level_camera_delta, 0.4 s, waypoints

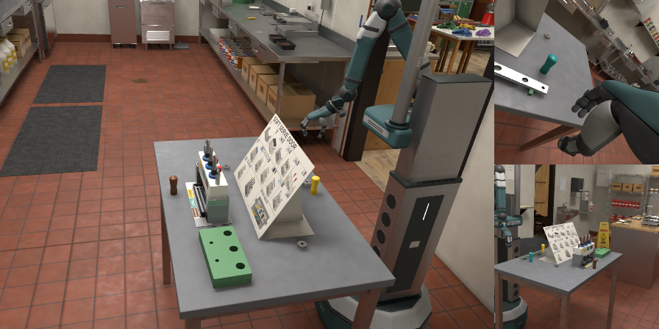R 348 759 1679, -1 100 3, -98 -2 20, 48, tips 15 15 124, 21 78 125, 4 78 125. Base. Camera 1714, 4 49 87, 100 -7 0

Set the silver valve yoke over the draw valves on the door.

R435524350501457499501t500500500i500500500 B500500500
